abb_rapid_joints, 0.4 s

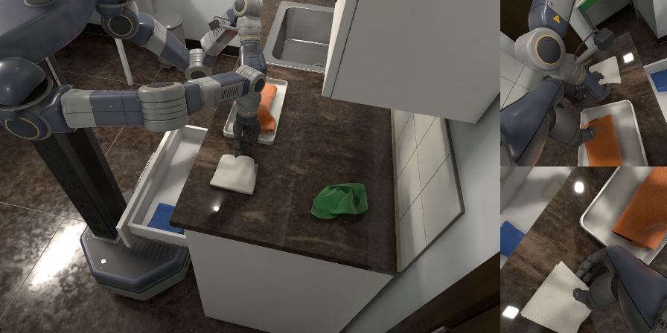R joints -12 97 -118 53 -71 80 151, 488 23 944, 0 -71 -70, -1 70 -71, 18, tips 15 30 125, 23 63 125, 6 64 126, -10 40 63, -21 39 59. L joints 28 49 -17 95 65 -115 -40, 477 179 1064, 3 -9 -100, -36 93 -9, 34, tips 15 -22 124, 24 -71 125, 7 -71 125, -10 -40 66, -21 -39 59. Torso joints 604. Base. Camera 658 -655 1761, -11 61 -79, 97 23 3
T_ROB_R: MoveAbsJ [-12.1,96.9,-118.0,53.1,-71.2,79.9,150.6], vmax, fine, tool0;
T_ROB_R: g_MoveTo 18.3;
T_ROB_R: Set_thumb [14.8,30.1,124.7];
T_ROB_R: Set_index [23.4,63.2,125.5];
T_ROB_R: Set_middle [6.2,63.6,125.6];
T_ROB_R: Set_ring [-10.0,40.2,63.1];
T_ROB_R: Set_little [-21.1,38.9,58.8];
T_ROB_L: MoveAbsJ [27.6,49.4,-17.2,95.2,64.8,-115.3,-39.8], vmax, fine, tool0;
T_ROB_L: g_MoveTo 33.7;
T_ROB_L: Set_thumb [15.2,-22.4,123.9];
T_ROB_L: Set_index [24.1,-71.1,125.3];
T_ROB_L: Set_middle [6.8,-71.1,125.0];
T_ROB_L: Set_ring [-9.8,-39.9,65.9];
T_ROB_L: Set_little [-21.2,-38.9,59.5];
Set_torso [604.4];
Set_base [0.0,0.0,0.0];

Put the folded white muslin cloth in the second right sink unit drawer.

T_ROB_R: MoveAbsJ [-12.5,97.4,-117.0,52.8,-70.7,79.5,150.7], vmax, fine, tool0;
T_ROB_R: g_MoveTo 26.1;
T_ROB_R: Set_thumb [14.8,25.8,124.6];
T_ROB_R: Set_index [23.5,67.6,125.5];
T_ROB_R: Set_middle [6.3,67.0,125.6];
T_ROB_R: Set_ring [-9.9,40.2,65.1];
T_ROB_R: Set_little [-20.9,39.0,59.4];
T_ROB_L: g_MoveTo 33.9;
T_ROB_L: Set_thumb [15.3,-22.2,123.9];
T_ROB_L: Set_middle [6.8,-71.2,125.0];
T_ROB_L: Set_ring [-9.8,-39.8,65.8];
T_ROB_L: Set_little [-21.3,-39.4,59.1];
Set_base [-0.2,0.0,0.0];
